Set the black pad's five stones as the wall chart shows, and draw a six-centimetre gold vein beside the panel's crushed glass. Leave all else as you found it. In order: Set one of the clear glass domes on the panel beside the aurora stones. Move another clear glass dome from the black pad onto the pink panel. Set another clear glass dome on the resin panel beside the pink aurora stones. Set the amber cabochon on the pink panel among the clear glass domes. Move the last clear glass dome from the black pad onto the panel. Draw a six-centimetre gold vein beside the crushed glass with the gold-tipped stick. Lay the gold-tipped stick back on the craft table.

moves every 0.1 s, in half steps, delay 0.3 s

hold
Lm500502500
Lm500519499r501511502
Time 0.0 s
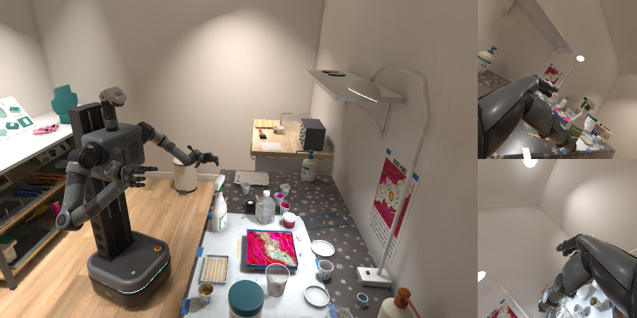C524 R417622484599493489488474404096t517487622i529606624m506607625r482607621e313699509 L456675619499507400407537504096t517513622i529394624m506393625r482393621e363680720

Lm500544486r504542495
Li500501500m500556464r505564468
Lm500544457r504554450
Lm500521467r501527455
hold
Lm500502493r500501492
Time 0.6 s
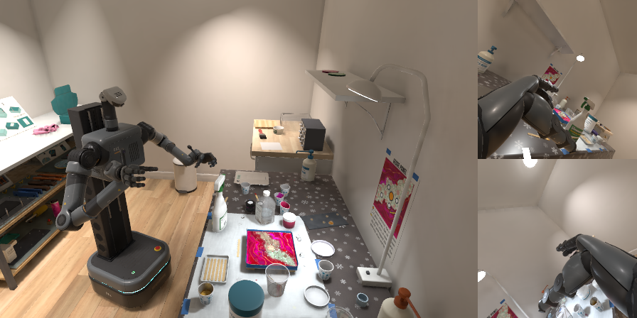C524 R417622484599493489488474404096t517487622i529606624m506607625r482607621e313699509 L456675619499507400407537503077t517513622i529395624m506445602r487447606e363680720

Lm500500495r500500495
R500496500 L500496500r500499496
R500486500e500488500 L500486500e500488500
R500474500e498474501 L500474500e500474500
R498464499e498462501 L500464500e500462500
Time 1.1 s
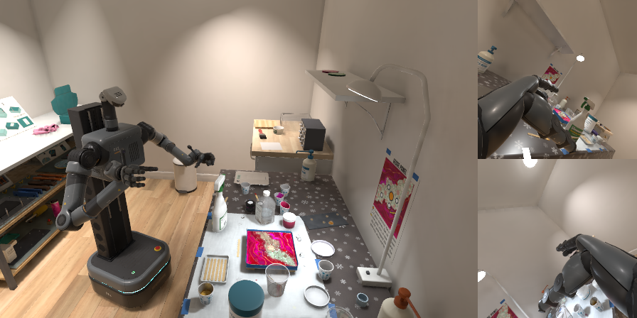C524 R417622484599493489488474404096t517487622i529606624m506607625r482607621e313699509 L456675619499507400407537503071t517513622i529395624m506456576r487461569e363680720

R498456499e502458499 L500456500e500458500
R500448500e508454494 L500448500e499456502
R500452500e505456497 L500454500e499458502
R500456500e501458498 L500458500e500458500
R500460500e500458500 L498458499e500458500
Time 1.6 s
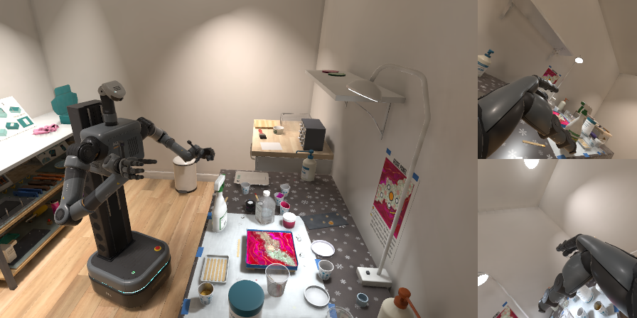C524 R417613484599493489488474404096t517487622i529606624m506607625r482607621e313691509 L456666619499507400407537503071t517513622i529395624m506456575r487460567e363672720

R500460500e500460500 L498458499e500458500
R500462500e499462502 L500462500e500460500
R500462500e499462502 L500462500e500460500
R500462500e498460501 L500460500e500460500
R500460500e500458500 L500458500e500460500
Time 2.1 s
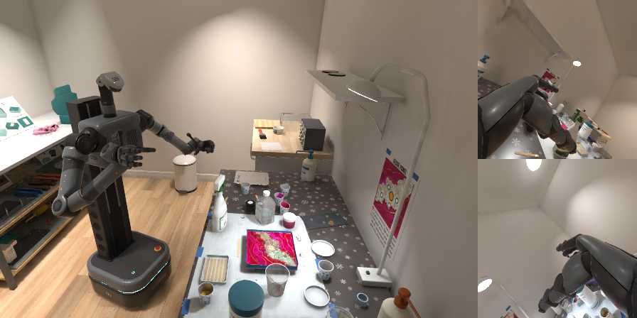C524 R417601484599493489488474404096t517487622i529606624m506607625r482607621e314679508 L456654619499507400407537503071t517513622i529395624m506456575r487460567e363660721

R500458500e500458500 L500458500e500460500
R500458500e500458500 L500458500e500460500
R500460500e500460500 L500460500e500460500
R500462500e498462501 L500464500e500462500
R498470499e492466506 L500472500e499462498
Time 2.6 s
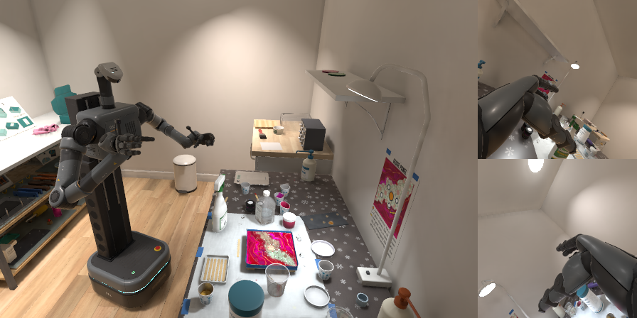C524 R417589484599493489488474404096t517487622i529606624m506607625r482607621e314668508 L456642619499507400407537503071t517513622i529395624m506456575r487460567e363649721

R498484499e491476508 L500482500e499474498
hold
R502498501
R502498501
hold
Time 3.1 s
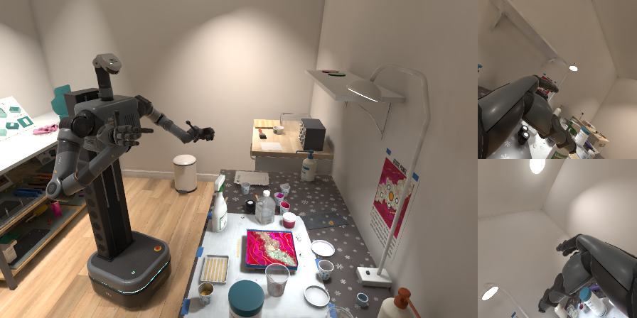C524 R417582484599493489488474404096t517487622i529606624m506607625r482607621e313659509 L456635619499507400407537503071t517513622i529395624m506456575r487460567e363639720

hold
L494504519t500496501i499509501
L494510534t500490502i499515502
L494508525t500489502i499516498
Lt500489501i499513492
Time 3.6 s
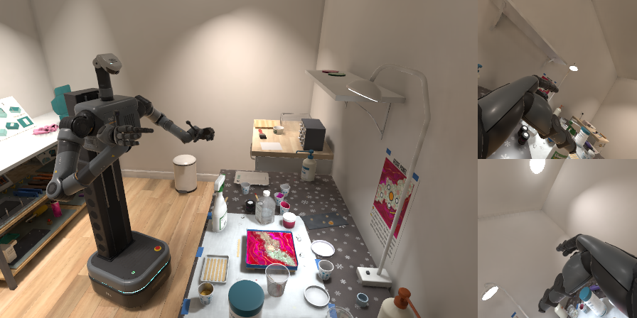C524 R417582484599493489488474404096t517487622i529606624m506607625r482607621e313658509 L456635620499507400407537504071t517513622i529395624m506456575r487460567e363639720

Lt500490496i499512486
L501498498t500490492i499511487
Lt500489487i499510492
Lt500489487i499510497
Lt500489491i499506499
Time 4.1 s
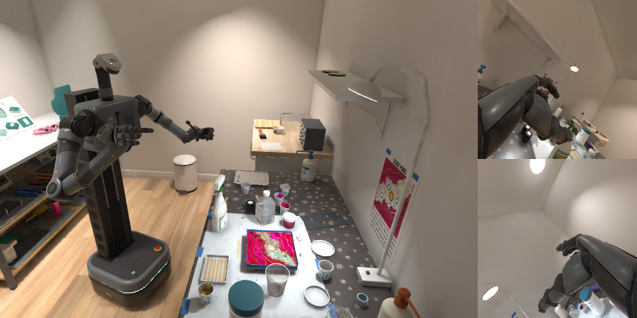C524 R417582484599493489488474404096t517487622i529606624m506607625r482607621e313658509 L455636624499507400407537503042t517496623i527420615m506456575r487460567e361636722

L504500501t500490495i499506499
L508500507503496497500t500491498i500504499
L515500513506490495500t500496499i500503500e492504498
L521500521509484492500i500502500e490504499
L527500527514480489500t500499500e489508497
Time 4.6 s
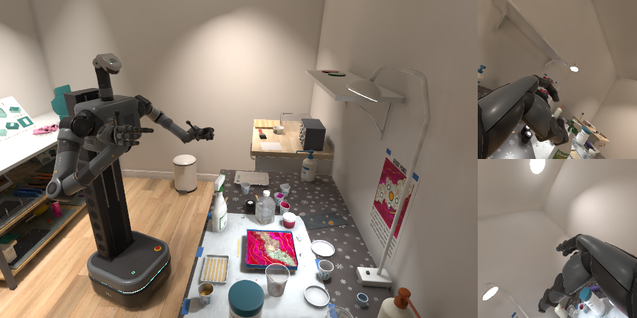C524 R417582484599493489488474404096t517487622i529606624m506607625r482607621e313658509 L456636624499507400407538503020t517480608i526431609m506456575r487460567e361636722

L535500536518476489500t500498500e485510493
L539504545520474489500t500501500i500501500e481512492
L537508551526472489500t500497499i499504499m500500499r500500498e478514491
L535512558530472490500t500499500i500501500m500500501r500500499e474516490
L530514565534472491500t500496499i500503499m500500499r500500499e472516489
